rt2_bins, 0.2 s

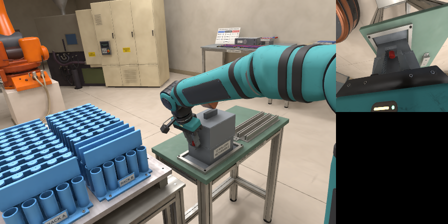R 498 -373 79, -14 -32 -94, 92 -39 0, 30. Camera 211 358 536, 43 -82 -38, -90 -44 -8

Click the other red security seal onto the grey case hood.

0 128 128 133 128 128 128 187
